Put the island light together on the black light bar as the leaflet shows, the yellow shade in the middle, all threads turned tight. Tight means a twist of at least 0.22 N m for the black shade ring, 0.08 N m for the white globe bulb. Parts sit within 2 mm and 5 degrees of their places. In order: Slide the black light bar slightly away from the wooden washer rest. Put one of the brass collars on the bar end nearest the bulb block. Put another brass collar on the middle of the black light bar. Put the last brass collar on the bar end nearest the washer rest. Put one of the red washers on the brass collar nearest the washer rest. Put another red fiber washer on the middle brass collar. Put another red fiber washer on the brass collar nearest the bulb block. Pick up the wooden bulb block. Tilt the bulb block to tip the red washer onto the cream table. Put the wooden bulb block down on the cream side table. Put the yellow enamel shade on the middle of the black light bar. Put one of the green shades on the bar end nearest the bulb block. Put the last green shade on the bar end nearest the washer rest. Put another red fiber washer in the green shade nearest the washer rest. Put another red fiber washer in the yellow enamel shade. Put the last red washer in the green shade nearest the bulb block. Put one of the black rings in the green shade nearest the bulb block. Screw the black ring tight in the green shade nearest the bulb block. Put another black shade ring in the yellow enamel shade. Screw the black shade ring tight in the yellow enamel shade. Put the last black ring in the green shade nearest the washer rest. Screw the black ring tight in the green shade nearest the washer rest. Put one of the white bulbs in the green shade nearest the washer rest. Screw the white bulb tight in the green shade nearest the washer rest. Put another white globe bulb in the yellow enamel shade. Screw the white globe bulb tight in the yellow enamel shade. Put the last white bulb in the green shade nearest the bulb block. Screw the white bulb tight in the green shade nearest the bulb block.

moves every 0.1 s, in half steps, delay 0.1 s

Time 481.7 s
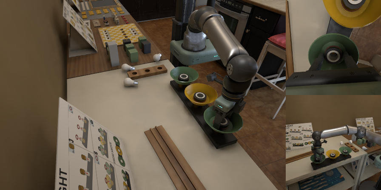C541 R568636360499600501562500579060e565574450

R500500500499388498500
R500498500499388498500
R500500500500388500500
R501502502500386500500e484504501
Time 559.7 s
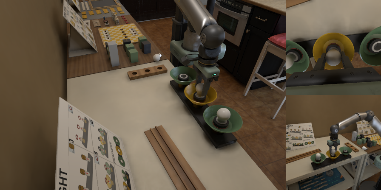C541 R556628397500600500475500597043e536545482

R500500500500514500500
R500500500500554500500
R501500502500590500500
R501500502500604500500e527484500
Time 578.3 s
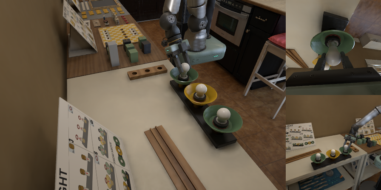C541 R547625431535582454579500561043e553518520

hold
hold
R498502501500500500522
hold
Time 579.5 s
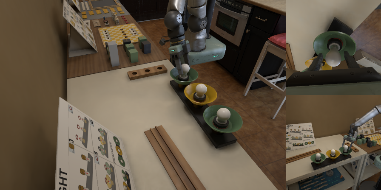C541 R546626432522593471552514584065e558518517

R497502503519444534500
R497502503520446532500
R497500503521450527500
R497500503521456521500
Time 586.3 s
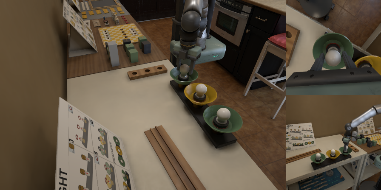C541 R546627433500600500590500456054e566519506

R501500502498394501500
R498500501500394500500
R498500501500394500500
R498500501500394500500
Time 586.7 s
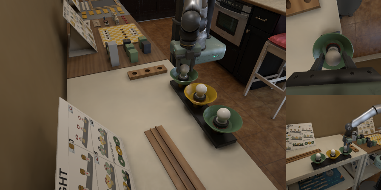C541 R545627433501600500593500536054e563519507

R498500501500396500500e479502506
R499500498498396501500
R500500500498394501500
R500500500500394500500
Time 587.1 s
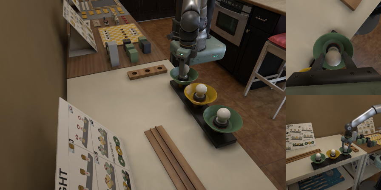C541 R545627433501600499538500593054e559520508

R498500499500418500500
R500500500500462500500
hold
hold
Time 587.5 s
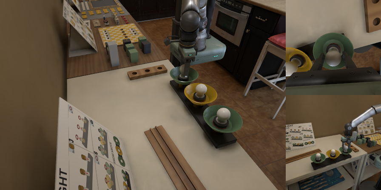C541 R545627433501600500490500600054e558520508

hold
R500500500500500500486
hold
hold
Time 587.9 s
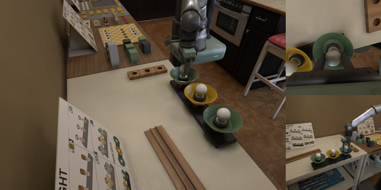C541 R545627433501600500490500600044e558520508

R500500500500500500495
R500500500500526500500
R501500502500570500500
R501500502500598500500
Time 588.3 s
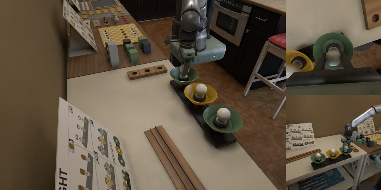C541 R545627433501600500516500599043e559520508

R501500502500604500500
R501500502502606499500
R502500501502606499500
R502500501502606499500
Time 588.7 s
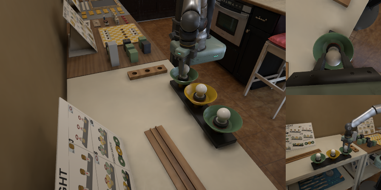C541 R545627433500600499583500556043e563519507

R502500499502606499500e507500496
R502500499502606499500
R502500499499608498500
R502500499499608498500
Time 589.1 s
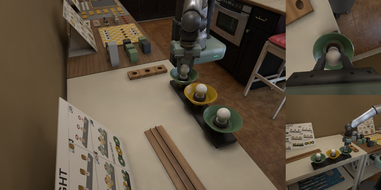C541 R545628433500600500597500476043e566519506

R502500499499606498500
R502500499499606498500
R501500498499606498500
R501500498499606498500
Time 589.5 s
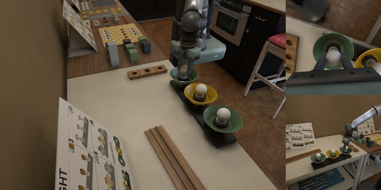C541 R546628433500600500549500413043e569519505

R501500498499606498500
R501500498499606498500
R499500498500608500500
R499500498500606500500
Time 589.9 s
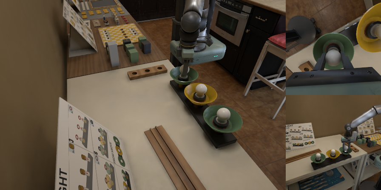C541 R546628433500600500469500405043e572519503

R499500498500606500500e505500496
R499500498500606500500
R499500498500608500500
R499500498500606500500
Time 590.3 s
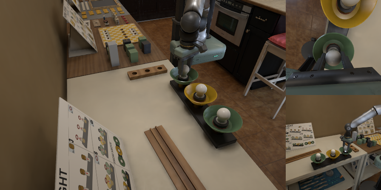C541 R546628433500600500409500459043e574519503

R498500501500606500500
R498500501500582500500
R500500500500538500500
hold
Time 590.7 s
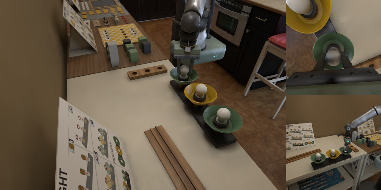C541 R545628433500600500401500515043e576519502

hold
R500500500500500500511
hold
hold
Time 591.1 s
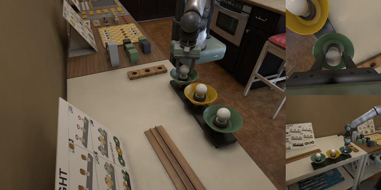C541 R545628433500600500401500516054e576519502

hold
R500500500500492500500
R500500500500454500500
R500500500500414500500
R500500500500398500500
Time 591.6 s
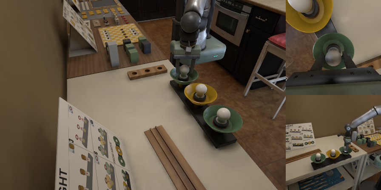C541 R545628433500600500400500491054e575519502

R500500500500396500500
R502500499500394500500
R502500499500394500500
R500500500500394500500e481500506
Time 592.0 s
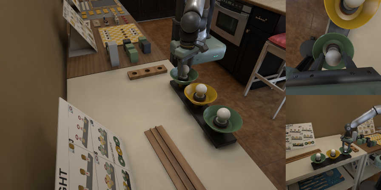C541 R546628432500600500438500421054e573519503

R500500500500394500500
R500500500500396500500
R502500501500396500500
R501500502500396500500
